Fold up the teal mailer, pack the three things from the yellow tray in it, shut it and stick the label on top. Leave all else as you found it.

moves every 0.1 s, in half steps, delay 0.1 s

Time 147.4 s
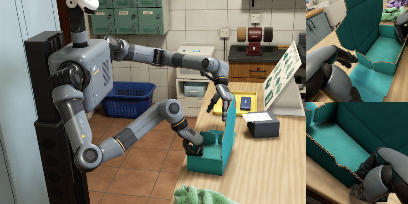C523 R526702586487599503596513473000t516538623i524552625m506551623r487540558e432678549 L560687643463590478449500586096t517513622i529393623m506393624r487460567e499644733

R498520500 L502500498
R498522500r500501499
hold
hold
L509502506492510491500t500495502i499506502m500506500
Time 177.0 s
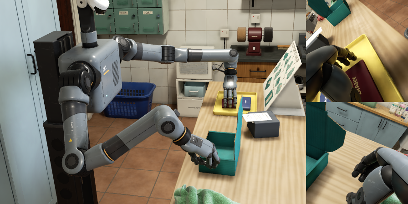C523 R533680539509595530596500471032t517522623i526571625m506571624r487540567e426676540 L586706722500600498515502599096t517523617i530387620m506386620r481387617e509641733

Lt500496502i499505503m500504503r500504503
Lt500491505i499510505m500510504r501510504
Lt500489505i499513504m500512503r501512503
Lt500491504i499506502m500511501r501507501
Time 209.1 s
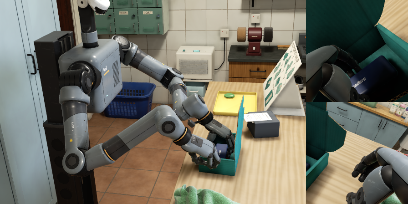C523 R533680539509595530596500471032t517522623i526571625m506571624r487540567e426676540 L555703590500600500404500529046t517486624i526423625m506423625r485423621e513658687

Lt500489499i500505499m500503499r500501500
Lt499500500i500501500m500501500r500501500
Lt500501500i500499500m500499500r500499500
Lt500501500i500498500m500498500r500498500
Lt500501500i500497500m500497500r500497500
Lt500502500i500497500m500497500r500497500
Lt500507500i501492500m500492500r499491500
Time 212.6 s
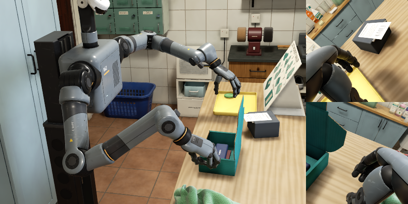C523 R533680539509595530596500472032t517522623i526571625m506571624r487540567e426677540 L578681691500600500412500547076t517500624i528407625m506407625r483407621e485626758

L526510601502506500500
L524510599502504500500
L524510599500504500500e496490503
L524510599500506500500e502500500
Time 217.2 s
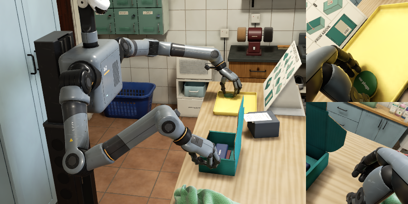C523 R533680540509595530596500471032t517522623i526571625m506571624r487540567e426676540 L593704747500600500417500555053t517488624i527419626m506418625r485421622e488637754

hold
Lm500498500
hold
L500502498
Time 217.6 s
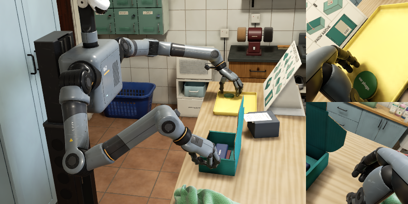C523 R533680540509595530596500472032t517522623i526571625m506571624r487540567e426676540 L593704747500600500417500555075t517499623i528407625m506407625r483407621e488637754

L500510498
L498514500
L498514500
L498510500
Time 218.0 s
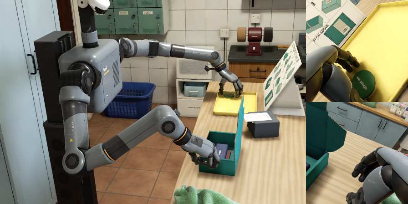C523 R533680539509595530596500471032t517522623i526571625m506571624r487540567e426676540 L593706747500600500417500555076t517500623i528407625m506407625r483407621e488638754

L498506500
hold
hold
hold
L498502500498500500500t500496500i500502500m500503500r500503500
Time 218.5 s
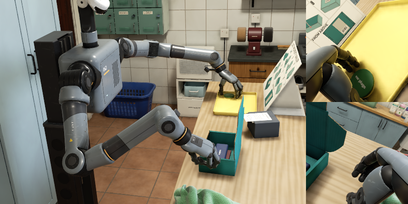C523 R533680539509595530596500471032t517522623i526571625m506571624r487540567e426676540 L593707747500600500417500555076t517500623i528407625m506407625r483407621e488638754

Lt500490500i499508500m500508500r501508500
L500502500500500500500t500486500i499511500m500512500r501512500
Lt500486500i499511500m500512500r501512500
Lt500493500r501506500
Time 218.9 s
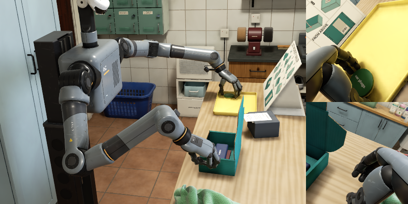C523 R533680539509595530596500472032t517522623i526571625m506571624r487540567e426676540 L593707747500600499417501555059t517492623i527416625m506416625r484416621e488638754

Lt500495500i500502500m500501500r500504500
Lt501491500i500503500m500500499
Lt501488499i500505499
hold
Lt501488499i499508499m500503500r500503500
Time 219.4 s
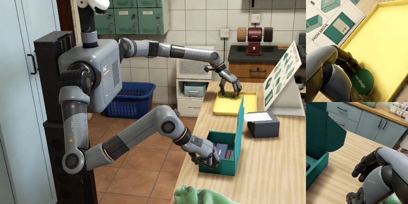C523 R533680539509595530596500472032t517522623i526571625m506571624r487540567e426676540 L593707747500600500417500555051t517487623i527418625m506420624r485422621e488638754

Li499509499m500504500
hold
Lt501488499r500502500
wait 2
L500502500
L500500500
L500498500
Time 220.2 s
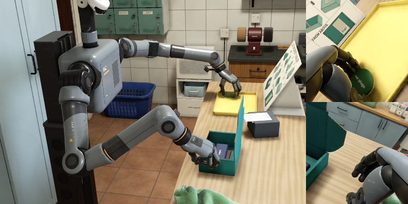C523 R533680539509595530596500471032t517522623i526571625m506571624r487540567e426676540 L593707747500600500417500555050t516486623i527419624m506421624r485426621e488638754

L500490500
L500482500
L498472500
L497464496
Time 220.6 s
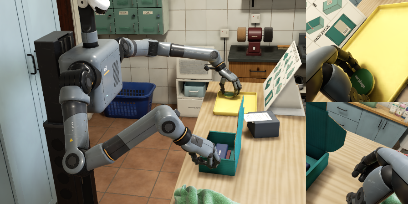C523 R533680539509595530596500471032t517522623i526571625m506571624r487540567e426676540 L593705747500600499417501555050t516486623i527419624m506421624r485426621e488637755

L497454486e492468512
L495446476
L493440467
L490440459
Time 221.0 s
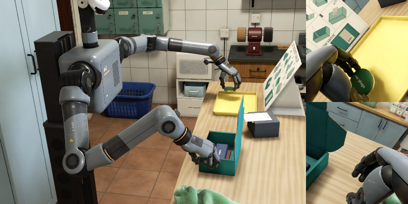C523 R534680540509595530596500471032t517522623i526571625m506571624r487540567e426677540 L592694743501600500417501555050t516486623i527419624m506421624r485426621e486631757

L486450448500502500500
L481464436500506500500
L477476425500510500500
L473484416498510500500
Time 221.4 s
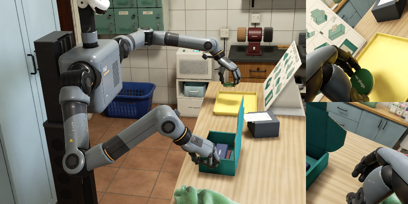C523 R533680540509595530596500472032t517522623i526571625m506571624r487540567e426677540 L588684731501600500418501558050t516486623i527419624m506421624r485426621e483624759

L472490412498510500500
L470490412500512500500
L470490412500512500500e505494497
L470490412500512500500e507496496
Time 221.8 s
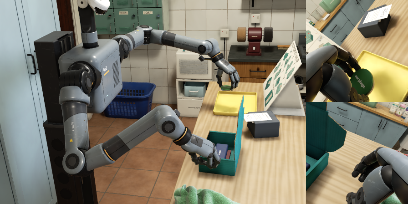C523 R533680539509595530596500471032t517522623i526571625m506571624r487540567e426677540 L582682712501600500423501564050t516486623i527419624m506421624r485426621e481621760

L472490412500512500500e513506493
L470492412498512502500t503488499i499509500e515510493
L470490412498512500500e518516490
L470490412500510500500
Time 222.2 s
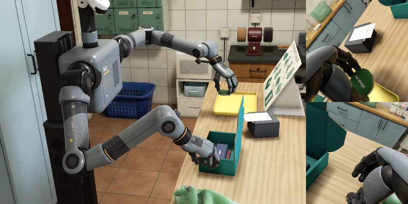C523 R533681539509595530596500471032t517522623i526571625m506571624r487540567e426677540 L575680692500600500429500571050t517486623i527419625m506421624r485426621e484621759

L471490414500510500500
L472490412498512500500
L474494411498512500500
L478498411500512500500
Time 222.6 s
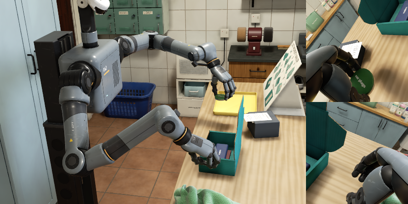C523 R533680540509595530596500471032t517522623i526571625m506571624r487540567e426677540 L569678673500600500435500576050t518486624i527419625m506421624r485426621e489627756

L482500410500512500500
L484502407500512500500t500488499
L484502409500512500500
L484502409498512500500
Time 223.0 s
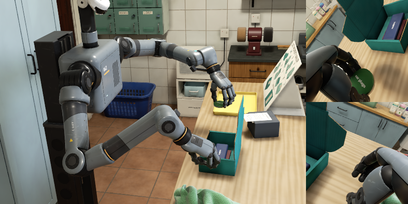C523 R533680539509595530596500471032t517522623i526571625m506571624r487540567e426677540 L565678653500600500443500582050t517486624i527419625m506421624r485426621e498635748

L484502409498512500500
L482502410500512500500
L482502410500512500500
L484504409500512498500
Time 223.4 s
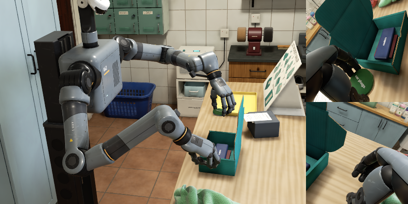C523 R533680540509595530596500471032t517522623i526571625m506571624r487540567e426677540 L561679633499600500451499587050t516486624i527419625m506421624r485426621e507642735

L484504409500512498500
L484502407498512500500e533506430
L483504416498510500500
L484506422500508498500
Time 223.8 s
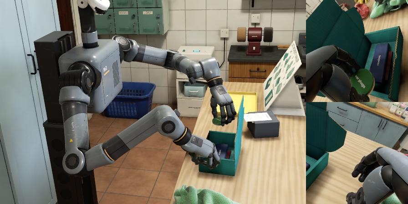C523 R533681539509595530596500471032t517522623i526571625m506571624r487540567e426677540 L558679613499600500459500591050t516486624i527419625m506421624r485426621e515645720

L484510428
L485512434498502500500
L485514438
L486512442
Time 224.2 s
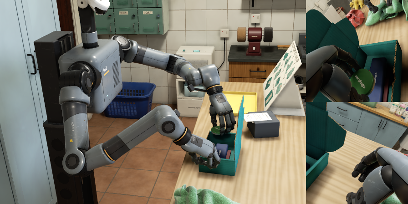C523 R533680539509595530596500471032t517522623i526571625m506571624r487540567e426677540 L554682598499600500461500592050t516486624i527419625m506421624r485426621e519646707

L491506465
L496502489
hold
hold
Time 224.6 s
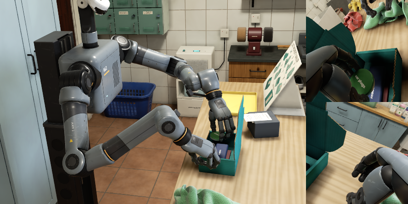C523 R533681539509595530596500471032t517522623i526571625m506571624r487540567e426677540 L553683591500600500461500592050t516486624i527419625m506421624r485426621e519647700

hold
hold
Rt500499501i500504500m500501500
Rt500485502i502519499m500511501r500500505
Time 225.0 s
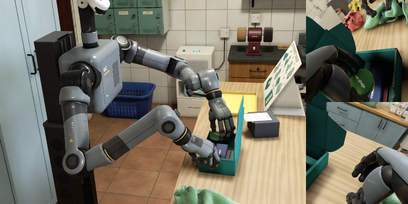C523 R533681539509595530596500471033t517522623i526571625m506571624r487540567e426677540 L553683591500600500461500592050t516486624i527419625m506421624r485426621e519647700

Rt499463497i504538493m500531497r500510528
Rt500450487i505546487m500548489r497547547
Rt501456482i504538484m500544486r494575536 L500500500502500500500
Ri503523488m500532485r493575512
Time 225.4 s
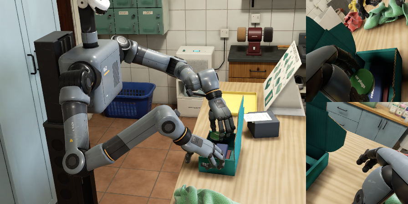C523 R533680539509595530596500472096t516482619i530613617m506608620r486562607e426677540 L553683591500600500461500592050t516486624i527419625m506421624r485426621e519647700

Rt500484489i501512492
hold
Rr499511494
hold
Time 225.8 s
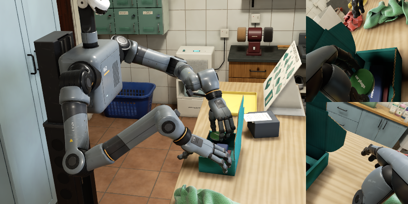C523 R533680539509595530596500471096t517463607i532630607m506631608r480624608e426677540 L553683591500600500461500592050t516486624i527419625m506421624r485426621e519647700

L502512500
L510536498
L512554498t503488498
L508558498
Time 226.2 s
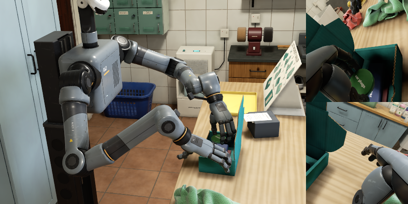C523 R533680539509595530596500471096t517463606i532630606m506631608r480631604e426677540 L554688591500600500461499592050t516486624i527419625m506421624r485426621e519649699

L504552499
L500538500
L498524500
L500510500t500488499
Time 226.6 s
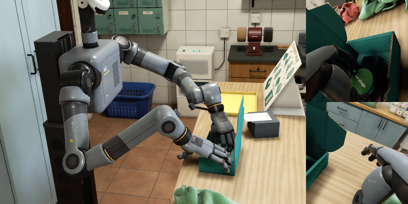C523 R533680539509595530596500471096t517463606i532630606m506631608r479631604e426677540 L555698591500600500461499592049t518486623i527418625m506421624r485426621e517653698

hold
hold
Lt501490499i499507499
Lt501496500i500503500m500501500
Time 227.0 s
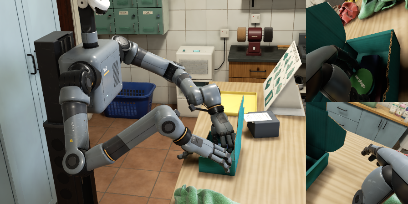C523 R533680539509595530596500471096t517463606i532630606m506631608r479631604e426677540 L555699591500600500461500592049t517486623i527419625m506421624r485426621e516653698

Lt501500500i500499500m500499500
Lt500501500i500499500r500498500
Lt500502500i500498500m500498500r500497500
Lt500502500i500498500m500497500r500496500
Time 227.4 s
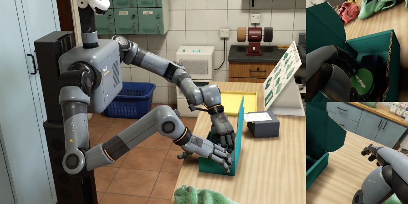C523 R533680539509595530596500471096t517463606i532630606m506631608r479631604e426677540 L555699591500600500461500592053t517488623i527417625m506420624r485425621e516653698

Lt500506500i500495500m500494500r499494500
Lt500509500i501493500m500491500r499486500
Lt500507500i500495500r499488500
hold
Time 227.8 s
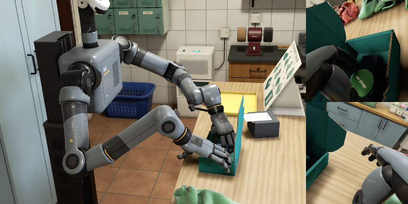C523 R533680539509595530596500471096t517463606i532630606m506631608r479631604e426677540 L555699591500600500461500592066t517494624i527411625m506413624r484415621e516653698

L500498500
L498474502
L495446503500498500500
L491436506500494500500e511474512
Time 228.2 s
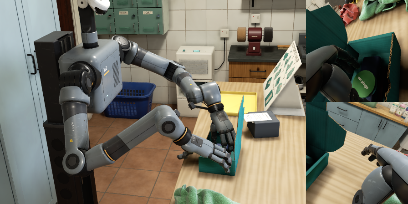C523 R534681539509595530596500471096t517463606i532630606m506631608r479631604e426677540 L555695591500600500461500592070t517496623i528410625m506410624r484410621e517653698

R498498502500500498500t500502501i500498502m500498502r500498502 L486444513500488500500t500497500i500501500m500502500r500502500
R488494513498500488500t500506506i499492507m500492507r501492507 L486466521500478502500t500491500i499506499m500508500r501507500
R480490522497500476500t500511509i499488510m500488510r501488510 L485490525501470504500t500487500i499510499m500512500r501512500
R500492518497502474500t500511509i499487510m500487510r501487510 L485500527502464502500t500488500i499511500m500512500r501512500
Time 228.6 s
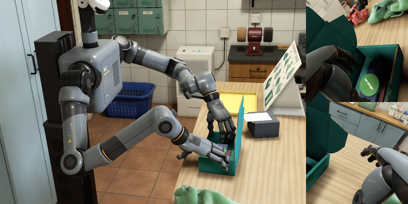C523 R532680541515595529596494472096t517467610i531626610m506627612r480626608e423678541 L552686594499600500450499586061t517491623i527414625m506414624r484414621e518649702

R532498508498502482500t500512507i498487509m500487509r501487509 L483500528502464502500t500489500i499513500m500512500r501512500
R566506495498500492500t500510505i499487508m500487508r501487508 L487504527503466504500t500499500i500501500m500500501r500505500
R583512487500500498500i499493504m500494503r501494503 L489506529503466504500t500496500i500503500m500501500r500504500
R559510490i499494503m500494503r501495503 L487504529502464502500t500499500i500503500m500503500r500503500
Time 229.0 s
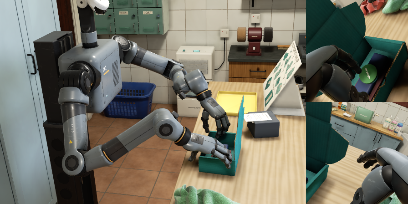C523 R542680542525593528594483471096t517480618i530610622m506611623r482610620e424680544 L548686601497600501428497570041t517482624i526424624m506424625r485426621e516653705

Rt500502500m500497501 L485500527502464502500t500497500
R498498500t500503501 L481500528502466502500t500501500i500501500m500501500
Rt500503502 L483500528502468502500t500495500i500502500m500501500e496506503
Rt500504501i500497501m500499500 L491502516502478502500t500499500i500501500m500501500
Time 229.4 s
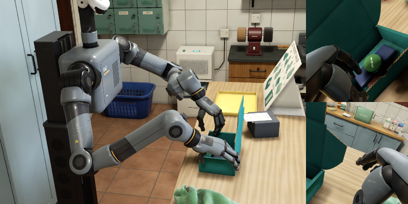C523 R546680541525593528594483471096t517484620i529606624m506607625r482607621e430679544 L545686607496600501412496548036t517480624i526427625m506427625r485429621e514656707

Rt500501500i500501500m500501500 Lt500497500
Rt500501501i500501500m500501500 L500502500t500494499i500504500m500503500
Rt500500501m500501500 Lt499500500i500501500m500501500
Lt500501500
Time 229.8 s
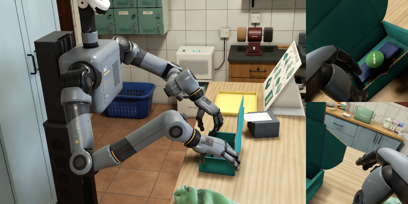C523 R547681541525593528594483471096t517486621i529606624m506608625r482607621e430679544 L545686608495600502409495542029t517475623i526430625m506430625r485429621e513656707

Rm500499500 Lm500499500
L500512500
L498536500
L496552501
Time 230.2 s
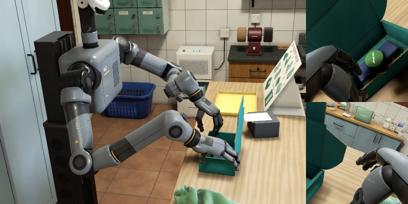C523 R547680541525593528594483471096t517487622i529606623m506607625r482607621e430679544 L544689608495600502410495542031t517477623i526429625m506429625r485429621e513657707

L498552500
L500540500
L500518498
hold
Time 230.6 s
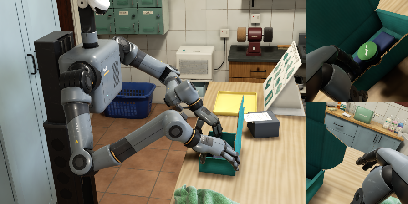C523 R547680541525593528594483471096t517487622i529606623m506607625r482607621e430679544 L544698608495600502410495542032t517477624i526429625m506429625r485429621e511661708

L498500500
Lt500495500i500504500m500505500r500505500
hold
Lt500495500i500504500m500505500r500506500
